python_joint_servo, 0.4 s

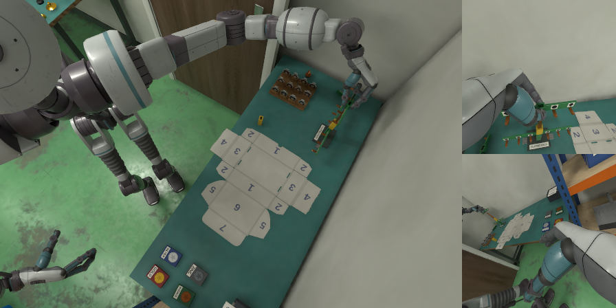R joints 75 90 -86 124 143 -44 -14, 370 -247 176, -60 67 -44, 80 55 -24, 119, tips 21 -14 152, 30 130 154, 6 130 155. L joints -22 59 71 81 94 -69 7, 403 895 296, 32 -43 -84, -80 -60 0, 3, tips 23 -40 153, 26 -71 155, 9 -56 78. Torso joints 481. Base. Camera 656 248 1183, -30 16 -94, 47 88 0
right.servo_j([1.312, 1.567, -1.495, 2.171, 2.500, -0.769, -0.242])
right.gripper.move(0.119)
right.move_thumb(0.021, -0.014, 0.152)
right.move_index(0.030, 0.130, 0.154)
right.move_middle(0.006, 0.130, 0.155)
left.servo_j([-0.387, 1.038, 1.243, 1.421, 1.643, -1.197, 0.128])
left.gripper.move(0.003)
left.move_thumb(0.023, -0.040, 0.153)
left.move_index(0.026, -0.071, 0.155)
left.move_middle(0.009, -0.056, 0.078)
torso.move(0.481)
base.move(0.000, 0.000, 0.000)

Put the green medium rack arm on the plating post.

right.servo_j([1.309, 1.565, -1.498, 2.167, 2.502, -0.768, -0.246])
left.servo_j([-0.384, 1.023, 1.207, 1.423, 1.648, -1.160, 0.110])
left.gripper.move(0.000)
left.move_thumb(0.026, -0.057, 0.148)
left.move_index(0.027, -0.053, 0.149)
torso.move(0.482)
